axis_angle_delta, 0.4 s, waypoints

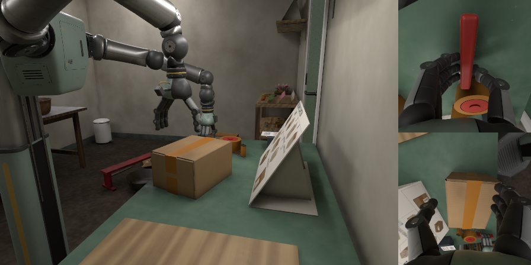R 503 -220 238, 0 0 -100, -87 50 0, 110, tips 0 -64 145, 23 63 147, 0 63 146, -23 63 147. L 644 259 38, 3 -3 -100, 68 73 0, 18, tips 0 21 145, 23 -16 147, 0 -15 147, -23 -14 145. Base. Camera 520 -1016 427, 5 96 -26, 100 -6 -3

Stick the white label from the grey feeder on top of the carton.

right position: 0.0 0.0 0.0; gripper: 10.9; thumb: 0.0 0.0 0.0; index: 0.0 0.0 0.0; middle: 0.0 0.0 0.0; ring: 0.0 0.0 0.0
left position: 0.0 0.0 0.1; rotation: 0.91 -0.22 -0.34 0.2; gripper: 2.6; thumb: 0.0 0.4 0.0; index: 0.0 -0.4 0.0; middle: 0.0 -0.4 0.0; ring: 0.0 -0.4 0.0
base: 0.0 0.0 0.0
